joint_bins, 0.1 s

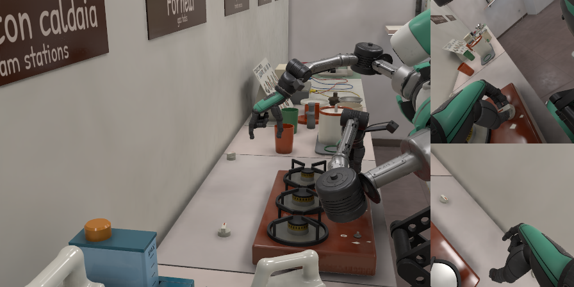R joints 126 55 -106 113 -102 61 -133, 551 -144 189, 0 1 -100, 96 27 0, 46, tips 15 5 124, 14 88 125, 6 43 74, -10 40 66, -22 39 59. L joints 75 26 -75 132 65 -70 14, 276 -101 94, -1 -2 -100, -5 100 -2, 7, tips 15 -35 124, 24 -56 126, 6 -57 124, -10 -43 56, -22 -42 51. Torso joints 183. Base. Camera 327 1400 644, 23 -93 -29, -97 -23 -3

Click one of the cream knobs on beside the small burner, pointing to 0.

128 128 128 128 128 128 128 122 128 128 128 128 128 128 128 128 128 128 128 128 128 128 128 127 129 127 128 128 129 127 0 128 128 128 128 128 128 128 128 128 128 128 128 128 128 128 128 128 128 128
